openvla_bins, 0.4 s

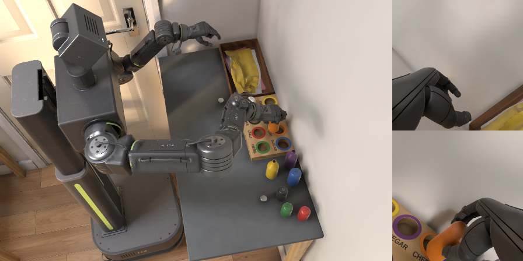R 283 -40 1419, 39 44 81, 91 -34 -26, 34, tips 13 12 105, 20 58 105, 5 61 105, -8 36 47, -18 35 43. L 70 -346 1516, 65 29 70, -73 47 49, 17, tips 12 -19 105, 13 -61 106, 5 -36 62, -8 -34 55, -18 -33 50. Base. Camera 1311, -6 -52 -85

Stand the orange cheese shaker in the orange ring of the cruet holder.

137 126 134 129 128 128 62 128 128 128 128 128 128 128 128 128 128 128 128 128 128 128 128 128 128 128 128 128 55 128 128 128 128 128 128 128 128 128 128 128 128 128 128 128 128 128 128
